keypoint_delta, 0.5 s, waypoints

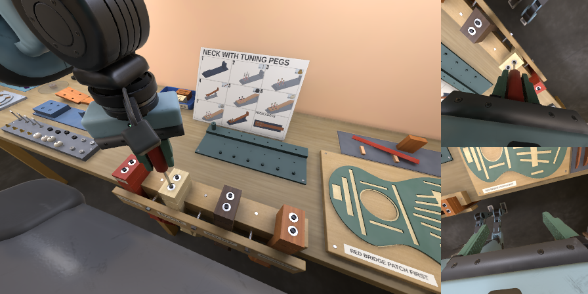R 404 146 -38, 0 100 0, 94 0 -34, 110. L -112 236 176, -1 100 0, -96 -1 -27, 26. Base. Head 20 48. Camera 448, 0 74 67, 100 0 0

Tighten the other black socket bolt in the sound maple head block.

R500500500 L497501500531500528469500474 B500500500 E500500
